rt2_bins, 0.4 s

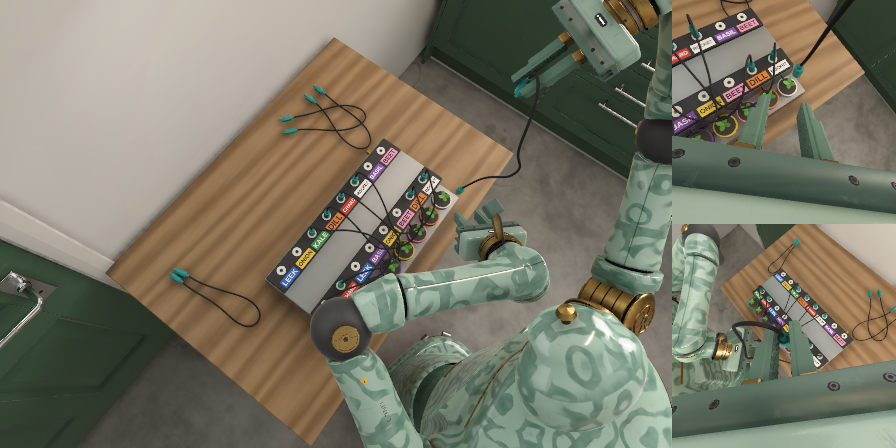R 478 -206 536, 19 67 -71, 96 -28 0, 12. L 397 -154 241, 59 -38 -71, -53 -85 1, 30. Base. Camera 364 261 1030, 22 -24 -95, -63 -77 5

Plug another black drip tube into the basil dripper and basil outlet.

0 128 128 128 128 128 128 254 135 124 102 128 128 128 185 128 128 128
